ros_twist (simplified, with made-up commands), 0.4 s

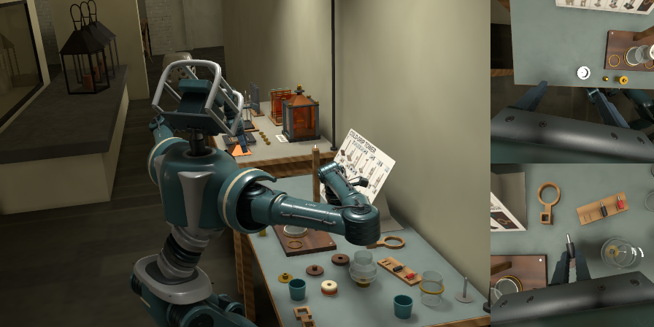R 375 -289 134, 33 -10 -94, -28 -96 0, 12. L 400 277 269, 20 -15 -97, -61 -79 0, 92. Base. Camera -712 -1252 897, 55 76 -35, 79 -61 -7

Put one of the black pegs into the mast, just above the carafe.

right_twist: {linear: {x: -0.030, y: 0.215, z: 0.061}, angular: {x: 0.01, y: 0.00, z: -0.17}}
right_gripper: {position: 0.000}
left_twist: {linear: {x: 0.000, y: 0.000, z: 0.000}, angular: {x: 0.00, y: 0.00, z: 0.00}}
left_gripper: {position: 0.092}
cmd_vel: {linear: {x: 0.000, y: 0.000}, angular: {z: 0.000}}
